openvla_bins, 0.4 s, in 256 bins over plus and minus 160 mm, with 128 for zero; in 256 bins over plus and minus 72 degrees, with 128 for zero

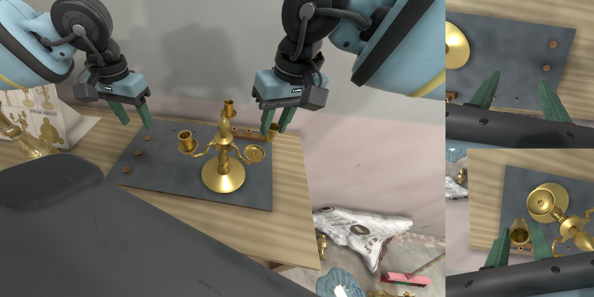R 110 -45 368, -4 62 78, -97 15 -17, 30. L -220 -68 430, 0 65 76, -96 -21 18, 60. Base. Head 26 50. Camera 497, 0 -65 -76

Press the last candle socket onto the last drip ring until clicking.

103 141 108 129 127 129 41 128 128 128 128 128 128 138 128 128 128 128 128
